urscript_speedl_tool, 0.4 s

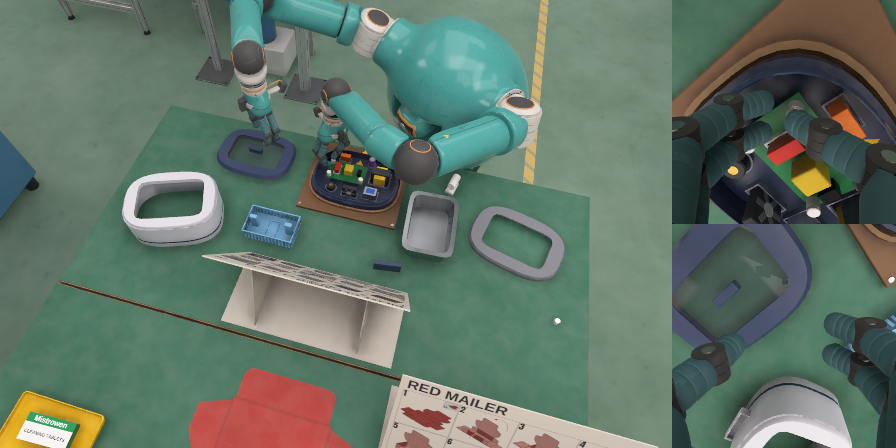R -187 927 842, 0 100 0, 59 0 -81, 51, tips 0 -35 146, 12 34 147, -12 34 147. L -9 1046 854, -6 100 -4, 83 7 55, 7, tips 0 9 141, 12 -15 146, -12 -15 146. Base. Camera 1100, 0 86 52, 100 0 0

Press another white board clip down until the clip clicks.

speedl(in_tool([0.000, 0.000, 0.000, 0.00, 0.00, 0.00]), a=5) # right
rq_move(151) # right
set_thumb([0.000, 0.000, 0.000]) # right
set_index([0.000, 0.000, 0.000]) # right
set_middle([0.000, 0.000, 0.000]) # right
speedl(in_tool([-0.008, -0.024, -0.067, 0.00, 0.00, -0.04]), a=5) # left
rq_move(181) # left
set_thumb([0.000, 0.032, 0.002]) # left
set_index([0.000, -0.010, 0.000]) # left
set_middle([0.000, -0.007, -0.002]) # left
set_base([0.000, 0.000, 0.000])
